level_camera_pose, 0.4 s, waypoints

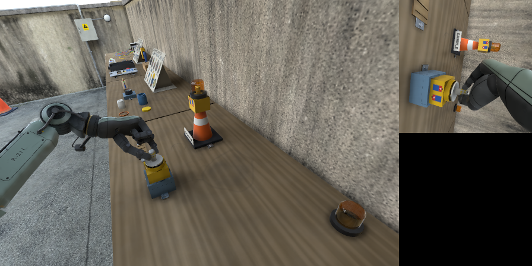R -185 355 476, 70 58 -42, 53 -3 85, 4, tips 20 38 148, 21 70 150, 8 54 76, -13 51 68. Base. Camera 503, -5 53 84, 100 9 0
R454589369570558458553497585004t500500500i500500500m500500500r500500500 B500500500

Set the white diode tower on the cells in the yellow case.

R454592369570558458553497585000t501511497i502489496
